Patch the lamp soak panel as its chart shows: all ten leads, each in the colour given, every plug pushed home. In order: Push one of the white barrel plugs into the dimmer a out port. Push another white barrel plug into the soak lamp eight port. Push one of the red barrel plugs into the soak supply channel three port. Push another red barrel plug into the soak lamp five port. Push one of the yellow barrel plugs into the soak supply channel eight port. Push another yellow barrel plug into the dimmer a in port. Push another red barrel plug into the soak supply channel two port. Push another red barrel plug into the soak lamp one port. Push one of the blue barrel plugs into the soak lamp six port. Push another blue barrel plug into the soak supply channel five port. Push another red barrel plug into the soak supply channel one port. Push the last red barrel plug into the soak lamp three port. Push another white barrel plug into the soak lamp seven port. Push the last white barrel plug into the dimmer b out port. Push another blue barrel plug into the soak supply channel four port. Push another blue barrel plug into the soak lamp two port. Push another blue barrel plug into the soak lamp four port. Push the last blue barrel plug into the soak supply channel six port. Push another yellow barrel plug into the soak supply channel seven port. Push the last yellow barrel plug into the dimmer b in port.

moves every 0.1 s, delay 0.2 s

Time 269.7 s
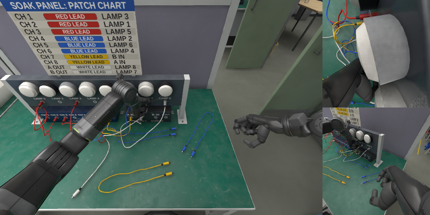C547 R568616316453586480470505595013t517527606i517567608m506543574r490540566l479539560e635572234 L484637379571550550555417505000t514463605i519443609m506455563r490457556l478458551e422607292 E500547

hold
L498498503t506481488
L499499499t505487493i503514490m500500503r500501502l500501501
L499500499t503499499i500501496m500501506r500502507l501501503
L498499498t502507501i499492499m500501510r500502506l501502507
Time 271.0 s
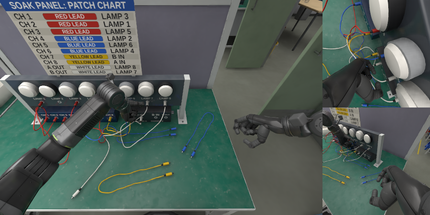C547 R568616316453586480469506595013t517527606i517567608m506543574r490540566l479539560e635572234 L474632365573555541561421496014t518473606i518433608m506457574r490459565l478460558e408607285 E500547

L482502484502529507500l501501501
L482501485503529506500
L482501485504529506500e481487494
L482502485504528505500e482487494
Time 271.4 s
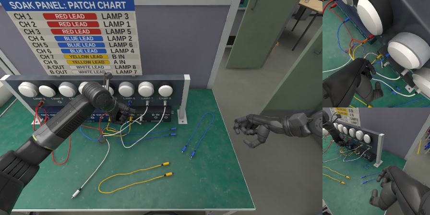C547 R568616316453586480470506595013t517527606i517567608m506543574r490540566l479539560e635572234 L467633356577562511562428469013t518473606i517433608m506457574r490459566l478461559e399602281 E500547

L483502486504528505500
L483502486505528505500
L484502486506528504500
L484503485506529503500
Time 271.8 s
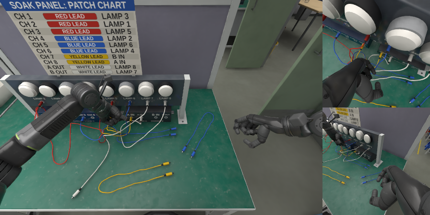C547 R568616316453586480470506595013t517527606i517567608m506543574r490540566l479539560e635572234 L460634350573567488552434446013t518473606i517433608m506457574r490460566l479461560e391597279 E500547

L484503485506528503500
L483502485506528502500
L484502485506528501500
L484502485507529501500
